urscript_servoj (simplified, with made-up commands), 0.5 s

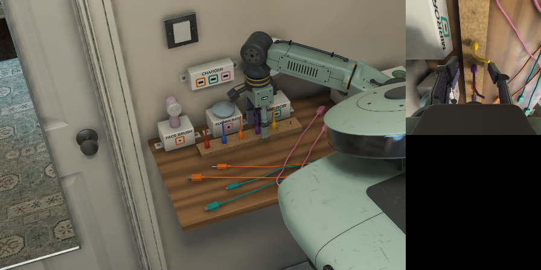R joints 57 110 -78 95 111 -99 138, 721 -50 43, 0 0 -100, -99 10 0, 62. Torso joints 588. Base. Camera -370 500 1012, 73 -26 -63, -40 -91 -9
servoj([0.9971, 1.9243, -1.3629, 1.6644, 1.9460, -1.7315, 2.4080])
rq_move(123)
set_torso([0.588])
set_base([0.000, 0.000, 0.0000])

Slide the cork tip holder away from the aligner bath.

servoj([1.0086, 1.9119, -1.3900, 1.6981, 1.9341, -1.6961, 2.4165])
